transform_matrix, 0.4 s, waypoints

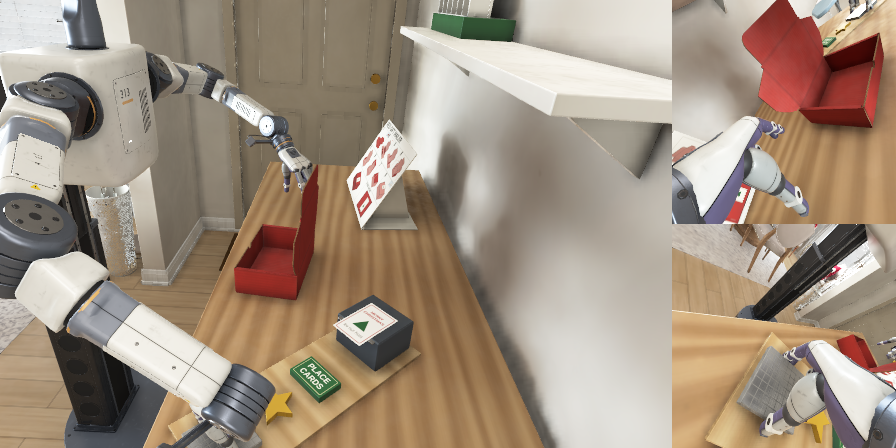R 417 -496 841, 12 12 -98, -68 73 1, 95, tips 15 -10 124, 23 102 126, 6 99 125, -10 40 66, -21 39 60. L 468 277 946, 15 -10 -98, -65 74 -17, 96, tips 15 12 122, 23 -106 124, 6 -107 126, -10 -40 66, -21 -39 60. Camera 574 -954 1485, 2 89 -46, 100 1 6
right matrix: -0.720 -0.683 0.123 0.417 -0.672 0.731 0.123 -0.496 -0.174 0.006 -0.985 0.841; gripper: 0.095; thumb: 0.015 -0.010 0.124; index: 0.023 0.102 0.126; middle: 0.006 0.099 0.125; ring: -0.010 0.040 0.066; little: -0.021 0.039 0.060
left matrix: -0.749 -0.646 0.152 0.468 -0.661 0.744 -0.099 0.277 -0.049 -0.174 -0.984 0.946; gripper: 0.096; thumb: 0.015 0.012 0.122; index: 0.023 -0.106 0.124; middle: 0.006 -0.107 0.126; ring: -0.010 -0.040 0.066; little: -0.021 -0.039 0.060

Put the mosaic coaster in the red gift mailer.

right matrix: -0.720 -0.682 0.126 0.417 -0.672 0.731 0.119 -0.497 -0.174 0.001 -0.985 0.840; gripper: 0.077; thumb: 0.016 0.022 0.127; index: 0.023 0.089 0.129; middle: 0.006 0.084 0.125; ring: -0.010 0.040 0.063; little: -0.020 0.039 0.056
left matrix: -0.749 -0.646 0.151 0.468 -0.661 0.744 -0.098 0.277 -0.049 -0.174 -0.984 0.946; little: -0.021 -0.039 0.059
